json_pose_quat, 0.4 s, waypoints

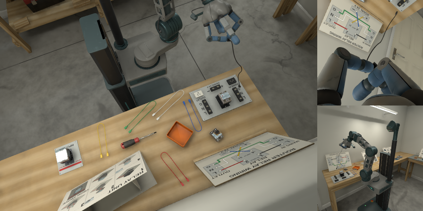R 330 -324 1315, 20 -71 -67, 96 1 28, 0, tips 0 -4 137, -24 0 99, 0 14 135, -130 0 132. Base. Camera -50 -758 1996, 6 38 -92, 94 -33 -7
{"arm": {"position": [0.330, -0.324, 1.315], "rotation": [0.366, 0.682, 0.608, -0.177], "gripper": 0.000, "thumb": [0.000, -0.004, 0.137], "index": [-0.024, 0.000, 0.099], "middle": [0.000, 0.014, 0.135], "ring": [-0.130, 0.000, 0.132]}, "base": [0.000, 0.000, 0.000]}

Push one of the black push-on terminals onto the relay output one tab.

{"arm": {"rotation": [0.366, 0.682, 0.607, -0.177], "thumb": [0.000, 0.000, 0.134], "middle": [0.000, 0.009, 0.132], "ring": [-0.130, 0.000, 0.133]}, "base": [0.060, 0.001, 0.041]}
